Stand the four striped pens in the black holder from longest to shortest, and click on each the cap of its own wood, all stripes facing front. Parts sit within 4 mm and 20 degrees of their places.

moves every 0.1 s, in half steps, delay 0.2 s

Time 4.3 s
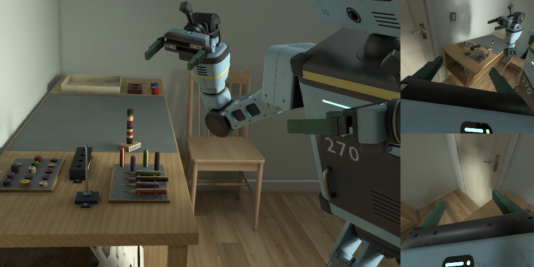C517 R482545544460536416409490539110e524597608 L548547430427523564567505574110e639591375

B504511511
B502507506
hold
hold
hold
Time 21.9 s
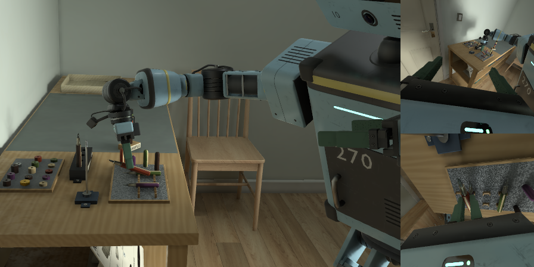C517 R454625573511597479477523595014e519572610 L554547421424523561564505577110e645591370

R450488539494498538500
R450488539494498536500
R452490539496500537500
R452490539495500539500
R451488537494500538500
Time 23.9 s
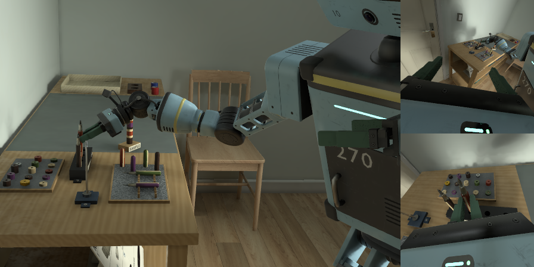C517 R413620607419548465460499592014e531600604 L554547421424523561564505577110e645591370

R501512498499502497500
R501524496500504496500
R501530498
R500530500
R499530502
R500528500
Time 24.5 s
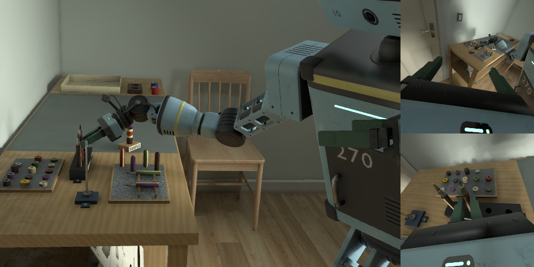C517 R414626607420549467462500592014e531602603 L554547421424523561564505577110e646591370

R500518500
hold
hold
R500504500500500500511
hold
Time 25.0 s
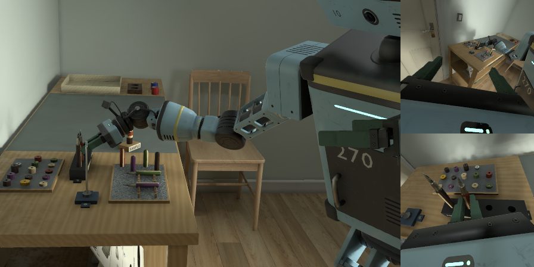C517 R414629607419549467462500592014e531603602 L554547421424523561564505577110e646591370

hold
hold
hold
hold
hold
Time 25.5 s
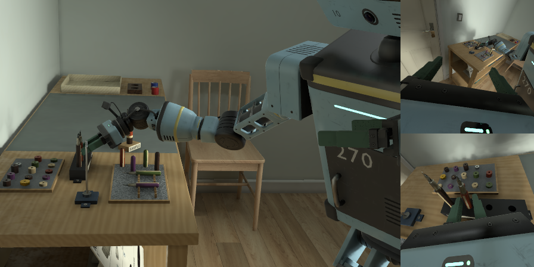C517 R414630607419549467462500592025e531603602 L554547421424523561564505577110e645591370

hold
hold
hold
R520482508501500498500
R540464513503500493506e537494527
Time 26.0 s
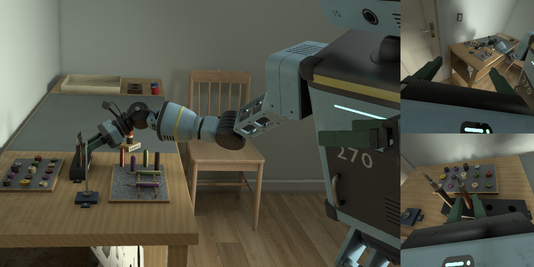C517 R414630607419549467462500592025e531603602 L554547421424523561564505577110e645591370

R549468506505502481500e536484534
R549482496507504471500
R542492491509504465500
R537498489510504463500
R535498488510504463500
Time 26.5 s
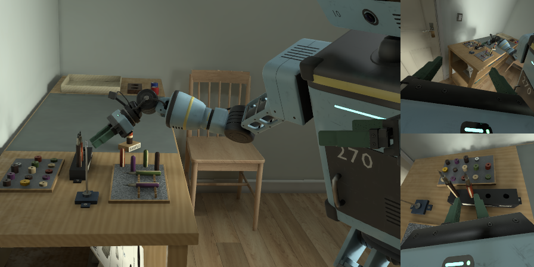C517 R425624608430566472464502593031e539598610 L554547421424523561564505577110e645591370

R536500486510504463500
R537500487508504462500
R537500489508504462500
R537500489510504463500
R537502487511504461500
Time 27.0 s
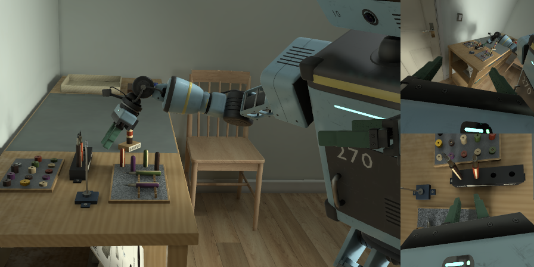C517 R435623604455587481470506595031e536587615 L554547421424523561564505577110e645591370

R539502487511504461500
R539502489510504463500
R539502489510504463500
R539502487510504463500
R537500487510504463500
